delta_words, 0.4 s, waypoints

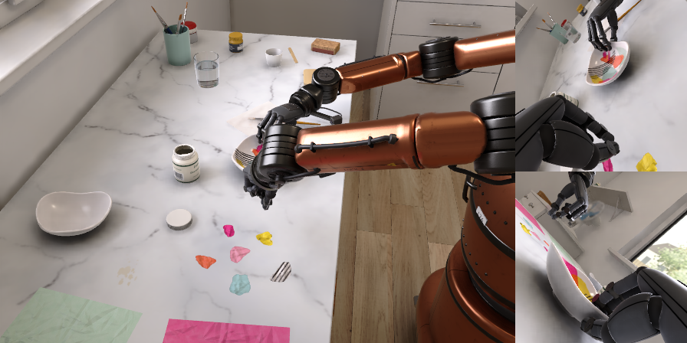R 23 656 913, -47 76 -46, -55 -66 -52, 3, tips 12 28 104, 18 43 105, 3 44 105, -11 49 102. L 6 612 669, -1 100 -1, 37 -1 -93, 0, tips 13 -33 104, 14 -45 105, 5 -37 61, -9 -34 54. Camera 688, -1 63 78, 100 1 0

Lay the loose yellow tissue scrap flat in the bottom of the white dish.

R right 0 close 3t500503499i500500500m500499499r500500500 L down 14 near 7 cw 2 open 1t500500500i500500500m500500501r500500501
